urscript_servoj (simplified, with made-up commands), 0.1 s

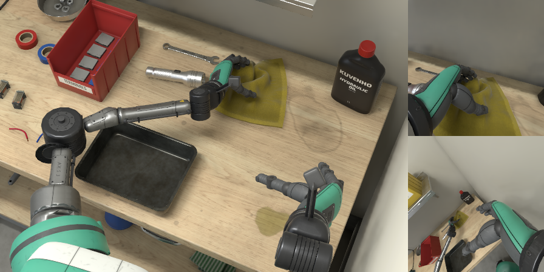R joints 159 23 -106 70 -37 61 -98, 488 72 489, -14 86 -49, 95 -2 -31, 96, tips 15 -12 123, 21 106 124, 4 106 125, -13 107 122, -28 104 102. L joints 73 80 -67 88 23 -50 128, 634 594 53, 75 2 -67, -15 -97 -20, 82, tips 15 1 124, 21 -95 126, 4 -95 125, -12 -96 122, -28 -97 106. Torso joints 197. Camera 196 -371 1413, 16 52 -84, 94 -34 -3
right: servoj([2.7685, 0.4087, -1.8423, 1.2298, -0.6492, 1.0675, -1.7116])
right: rq_move(0)
right: set_thumb([0.015, -0.012, 0.123])
right: set_index([0.021, 0.106, 0.124])
right: set_middle([0.004, 0.106, 0.125])
right: set_ring([-0.013, 0.107, 0.122])
right: set_little([-0.028, 0.104, 0.102])
left: servoj([1.2656, 1.4016, -1.1774, 1.5400, 0.4029, -0.8740, 2.2323])
left: rq_move(38)
left: set_thumb([0.015, 0.001, 0.124])
left: set_index([0.021, -0.095, 0.126])
left: set_middle([0.004, -0.095, 0.125])
left: set_ring([-0.012, -0.096, 0.122])
left: set_little([-0.028, -0.097, 0.106])
set_torso([0.197])

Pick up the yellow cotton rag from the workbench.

left: servoj([1.3001, 1.3640, -1.2653, 1.4796, 0.3586, -0.8345, 2.2951])
left: set_thumb([0.015, 0.002, 0.124])
left: set_index([0.021, -0.096, 0.125])
left: set_ring([-0.013, -0.096, 0.122])
